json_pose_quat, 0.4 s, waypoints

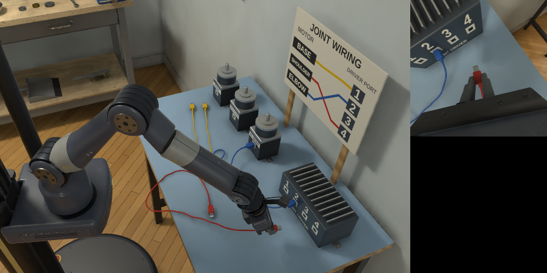R 667 -175 73, 44 2 -90, 3 -100 0, 17. Base. Camera 410 -776 1040, 7 72 -69, 100 -10 1
{"arm": {"position": [0.667, -0.175, 0.073], "rotation": [0.005, -0.973, -0.015, -0.228], "gripper": 0.017}, "base": [0.000, 0.000, 0.000]}

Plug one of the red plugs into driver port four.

{"arm": {"position": [0.742, -0.193, 0.057], "rotation": [0.032, -0.964, -0.136, -0.227], "gripper": 0.000}, "base": [0.000, 0.000, 0.001]}
